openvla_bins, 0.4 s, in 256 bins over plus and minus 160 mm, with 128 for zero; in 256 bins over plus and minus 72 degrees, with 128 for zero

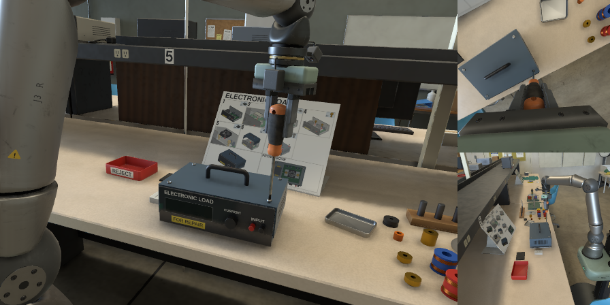R 98 -46 591, -6 95 31, 73 25 -63, 32. Base. Camera 388, 6 -95 -30

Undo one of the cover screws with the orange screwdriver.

126 127 129 133 42 99 50 128 128 128
